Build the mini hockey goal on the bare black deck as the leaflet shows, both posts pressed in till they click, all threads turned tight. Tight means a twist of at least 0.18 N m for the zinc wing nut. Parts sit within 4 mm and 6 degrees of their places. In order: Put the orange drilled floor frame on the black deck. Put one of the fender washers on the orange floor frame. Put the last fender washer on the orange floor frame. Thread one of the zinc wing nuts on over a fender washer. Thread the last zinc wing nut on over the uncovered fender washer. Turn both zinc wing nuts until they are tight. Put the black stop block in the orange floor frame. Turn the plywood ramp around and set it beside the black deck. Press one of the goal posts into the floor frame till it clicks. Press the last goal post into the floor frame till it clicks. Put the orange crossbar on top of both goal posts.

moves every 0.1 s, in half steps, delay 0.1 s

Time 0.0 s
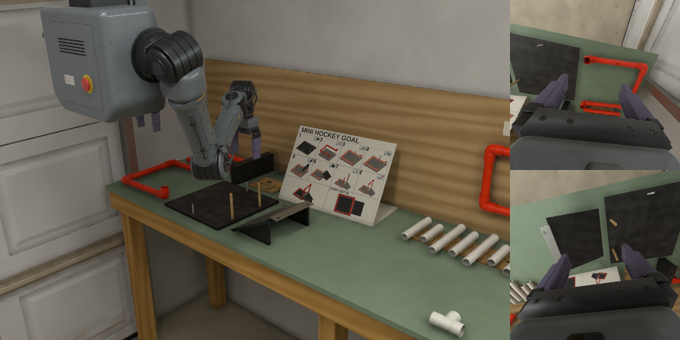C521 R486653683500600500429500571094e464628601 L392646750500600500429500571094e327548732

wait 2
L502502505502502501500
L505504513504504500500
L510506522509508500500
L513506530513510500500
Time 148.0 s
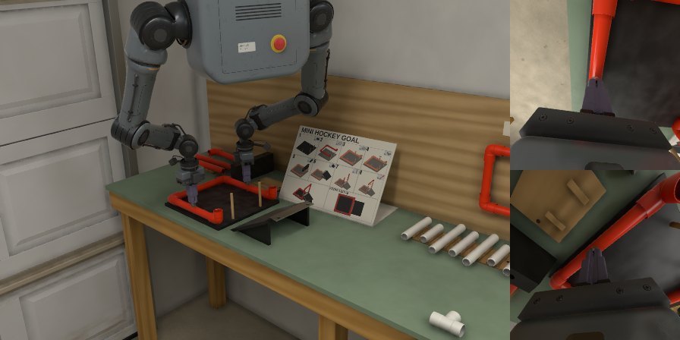C521 R484706756500600500521500402002e544613710 L434705707500600500577500564002e402614640

R498500499499600502500 L500500500502606501500
R498500499499600502500 L500500500502598501500
R499500497499600502500 L500500500502562501500
R499500497500594500500
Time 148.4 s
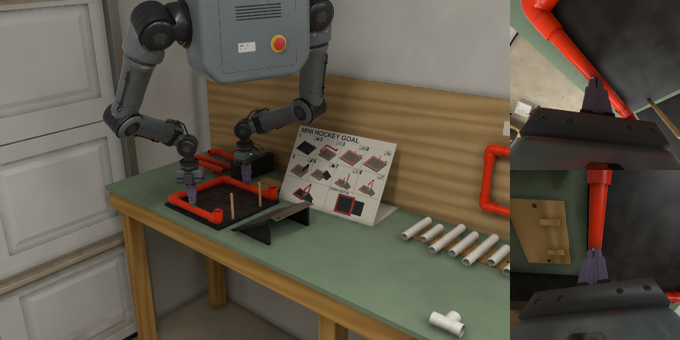C521 R484706756500600500439500420002e542617700 L434705707500600500599500485002e395607648

R499500497500560500500
hold
L502500501500500500500
hold
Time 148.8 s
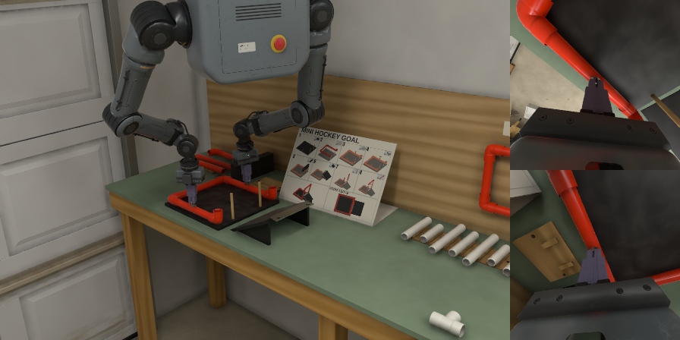C521 R484706756500600500415500447002e539619694 L434705707500600500598500481002e395607649

hold
R499500497500500500539 L500500500500500500539
hold
hold
hold
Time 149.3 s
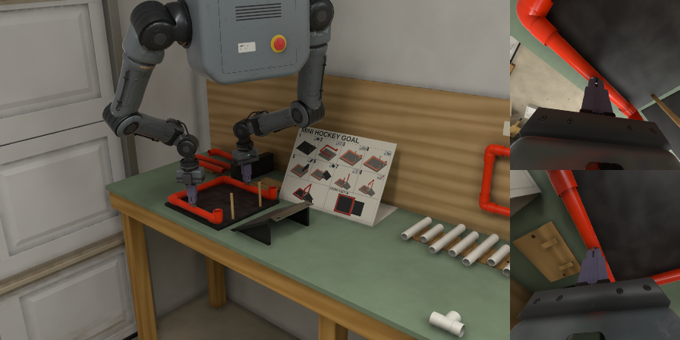C521 R484706756501600500415500447002e539619694 L434705707500600500598500481010e395607649

L500500500
hold
hold
hold
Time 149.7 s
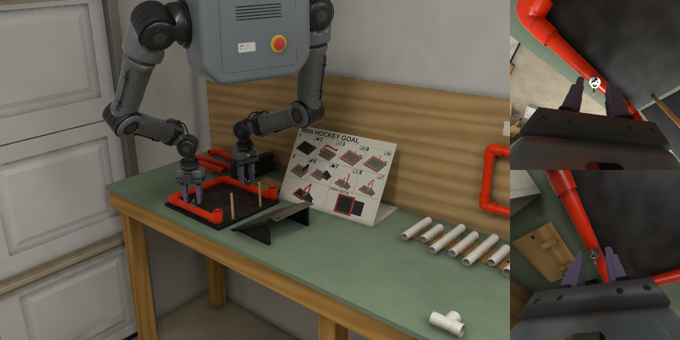C521 R484706755500600500415500447041e539619694 L434705707500600500598500481041e395607649

R500500500500492500500 L500500500500492500500
R499500502500456500500 L500500500500456500500e512516479
R499498502500418500500 L500500500500418500500
R502498501500400500500 L500500500500402500500
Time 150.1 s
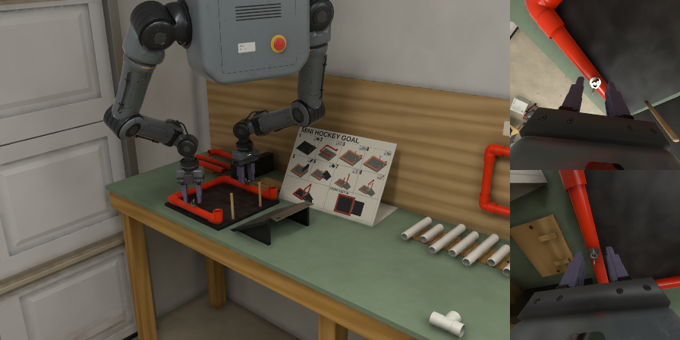C521 R483706755501600500424500435041e540619696 L434705708500600500600500496041e396608648

R502500501499398502500 L501500503502398501500
R500500500499398502500 L502500501502398501500
R500500500500398500500 L501500498500398500500e540526457
R500500500500398500500 L498500499500398500500
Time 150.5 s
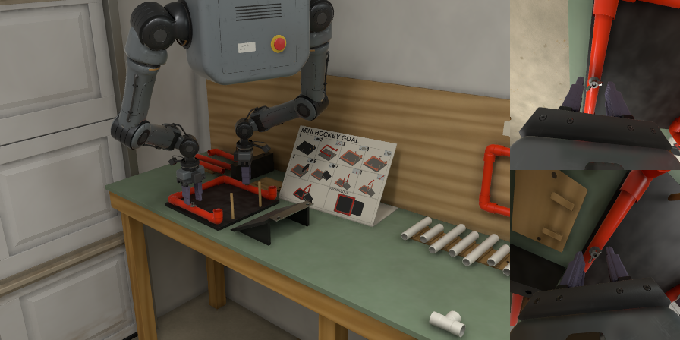C521 R484706755500600500501500400041e544615706 L434705708500600500568500573041e402614640

R500500500498400499500 L500502500500398500500
R500500500498400499500 L500500500500398500500
R500500500500398500500 L500500500500400500500
R500500500500398500500 L500500500500400500500
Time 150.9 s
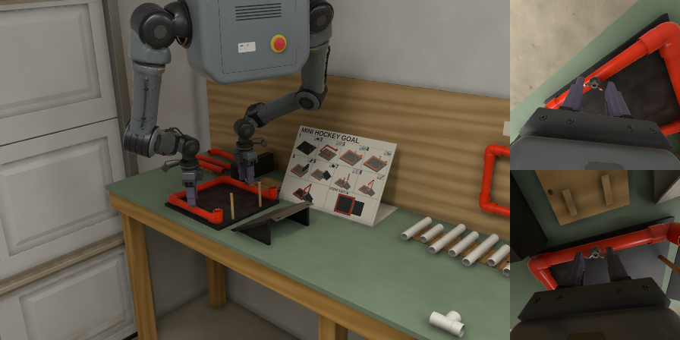C521 R484706756500600500571500430041e545610716 L434705708500600500495500600041e412618631

R500500500500400500500 L500500500502398501500
R499498502500400500500 L500500500502398501500
R500500500500398500460 L500500500500400500460
R500500500500398500500 L501500503500400500500
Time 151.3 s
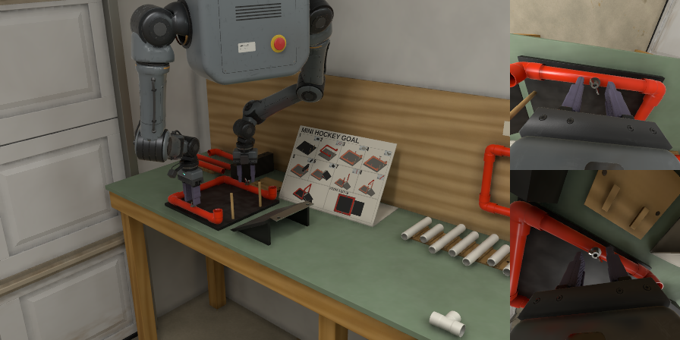C521 R484706755500600500600500500041e545604725 L434706707500600500426500567041e421621625

R500500500500406500500 L500500500500406500500
R500500500500442500500 L500500500500442500500
R498498499500480500500 L500500500
R498500499
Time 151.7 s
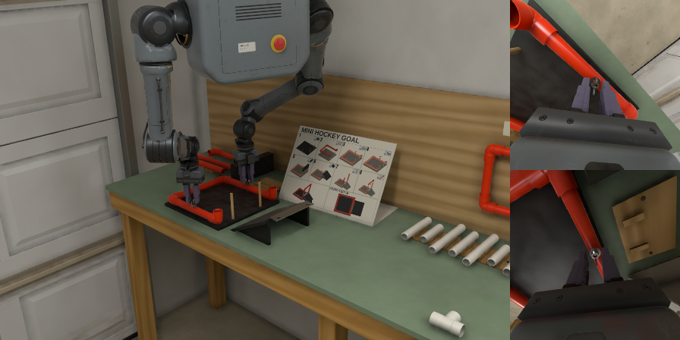C521 R484706755500600501585500553020e545599730 L434706708501600500402501519015e428622622

R500500500500508500500 L498500499499508502500
R498500499499544502500e503516484 L500500500502544501500
R498500499499582502500 L500500500502584501500
R498500499500600500500 L500500500499600502500
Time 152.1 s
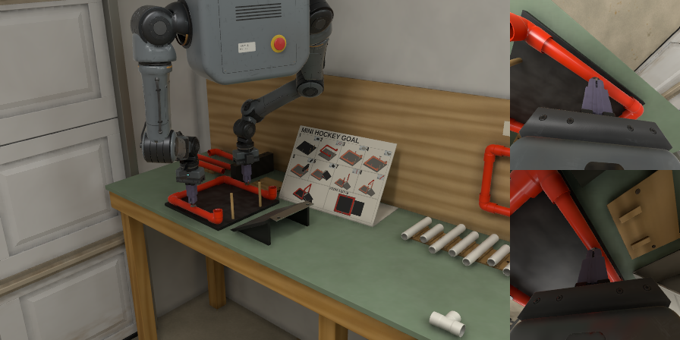C521 R484706756500600500594500533002e545601729 L434706707500600500408500540002e426622622

R498500499500604500500 L499500502500604500500
R498500499499604502500 L499500502500604500500
R498500499499604502500 L499500502501604503500
R498500499500604500500 L499500502502604501500
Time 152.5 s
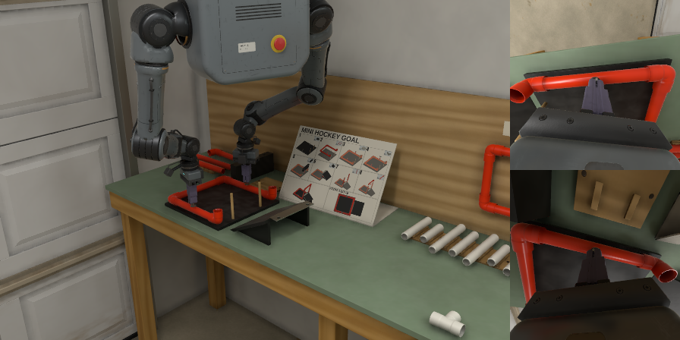C521 R484706755500600500594500466002e546606722 L434706707501600500454500589002e418620627

R497500501500602500500 L499500502500604500500e459486532
R497500501499602502500 L499500502499604502500
R497500501499604502500e492528450 L499500502502604501500
R497500501500604500500 L499500502502606501500
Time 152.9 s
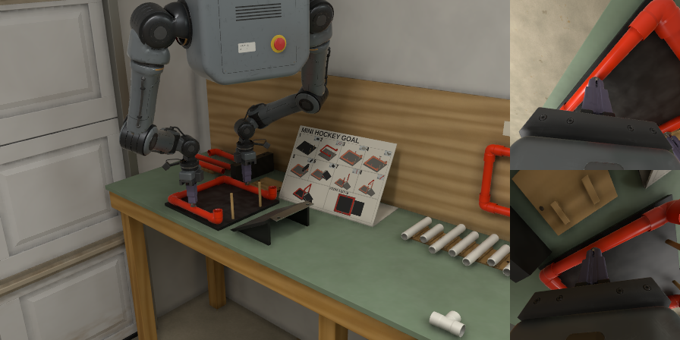C521 R484706755500600500533500406002e545611714 L434706707500600500540500592002e409617634

R498500499500602500500 L499500502502606501500
R498500499499602502500 L499500502502604501500
R498500499499602502500 L499500502502604501500
R498500499500602500500 L501500503502604501500e474474532
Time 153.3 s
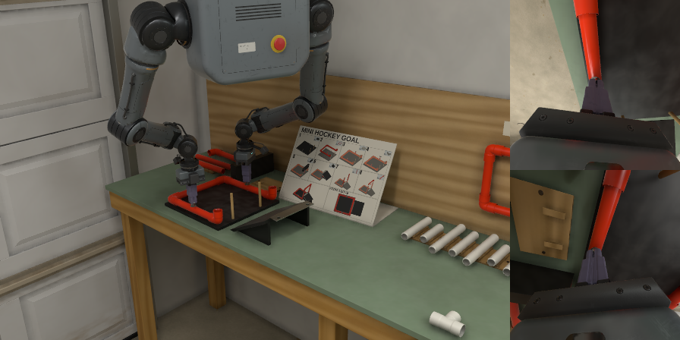C521 R484706755500600500465500406002e543617703 L434706707501600500589500545002e400612643

R498500499502596501500 L501500503502596501500
R498500499501560503500 L502500501502560501500
R498500499499520502500
hold
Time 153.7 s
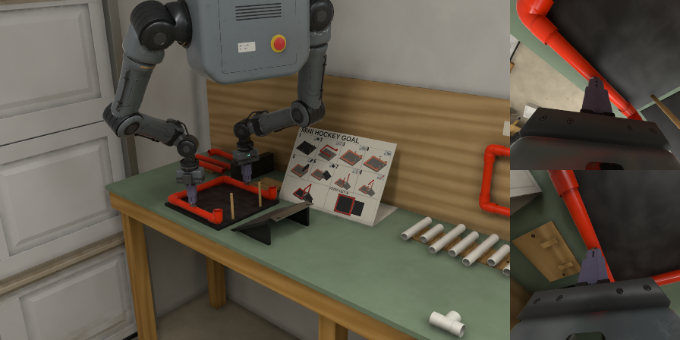C521 R484706755500600500415500447002e540619695 L434706707500600500598500481002e395607649

hold
R498500499500500500539 L502500501501500498539
hold
hold
hold
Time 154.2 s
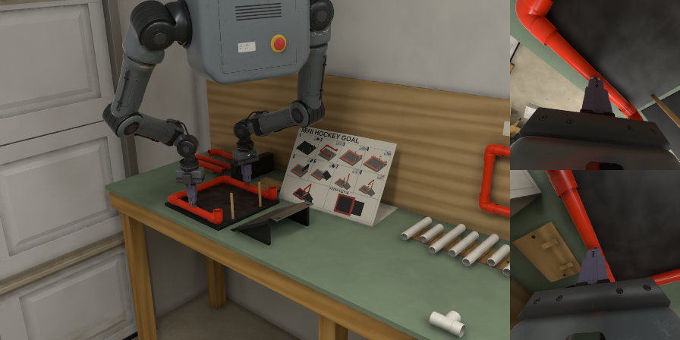C521 R484706755500600500415500447002e539619695 L434706707500600500598500481002e395607649

L500500500
hold
hold
hold
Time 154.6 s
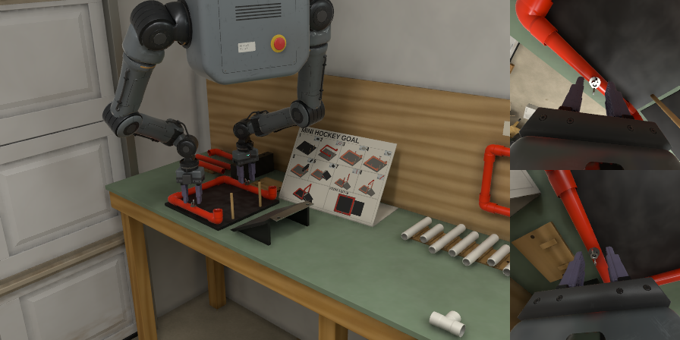C521 R484706755500600500415500447041e539619695 L434706707500600500598500481041e395607649

R502500501500476500500 L500500500500478500500
R500500500500434500500 L500500500500436500500
R499500502500406500500 L502500501500406500500
R501500503500398500500 L500500500500398500500
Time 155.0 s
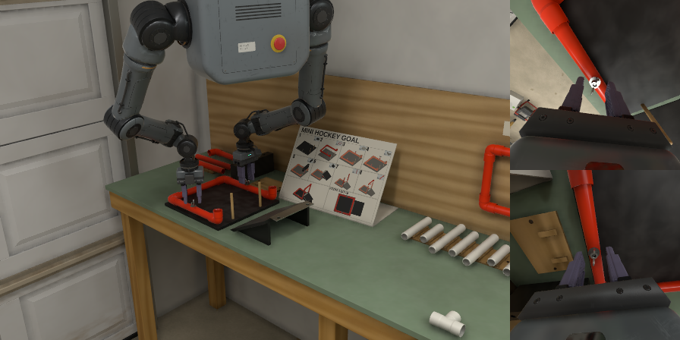C521 R484706755500600500430500429041e541618697 L434706707501600500600499504041e396608647

R502500501500398500500 L499500502500398500500e534530460
R500500500500400500500 L500500500500398500500
R500500500500400500500 L501500498500398500500
R500498500498398499500 L499500502500398500500
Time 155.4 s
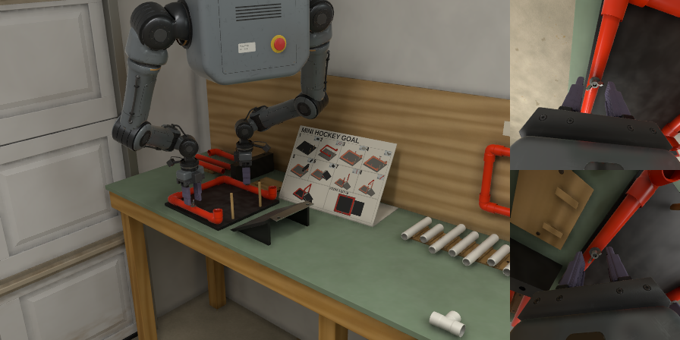C521 R484706755500600501510501401041e544615708 L434706707501600500560500580041e403614638

R500498500498398499500 L499500502500398500500
R500500500500398500500 L500500500499398502500
R500500500499398502500 L501500498499400502500
R500500500498400499500 L500500500500400500500
